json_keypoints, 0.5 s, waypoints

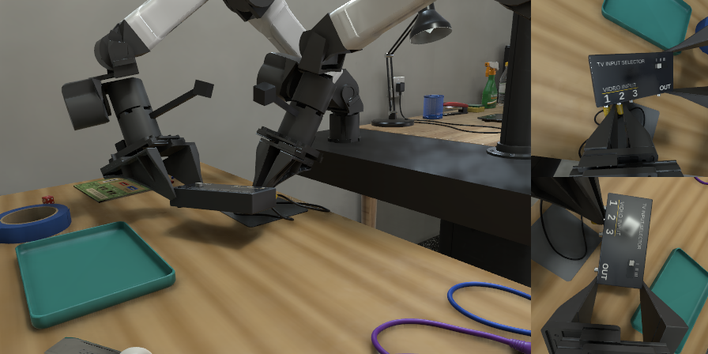R 452 -238 64, -8 44 -89, 85 49 16, 69. L 365 -168 61, 46 -10 -88, 39 -87 31, 10. Camera 686 341 243, -53 -81 -26, -83 56 -4
{"right": {"points": [462.2, -291.2, 171.5, 413.9, -260.3, 57.0, 490.3, -216.2, 71.6]}, "left": {"points": [309.5, -155.2, 166.8, 370.6, -180.4, 65.6, 359.1, -154.7, 56.6]}}

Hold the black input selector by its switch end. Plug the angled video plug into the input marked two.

{"right": {"points": [463.2, -291.8, 171.1, 418.1, -257.9, 58.0, 486.2, -218.7, 70.6]}, "left": {"points": [299.5, -129.7, 153.8, 367.4, -172.8, 64.2, 361.3, -156.7, 54.0]}}
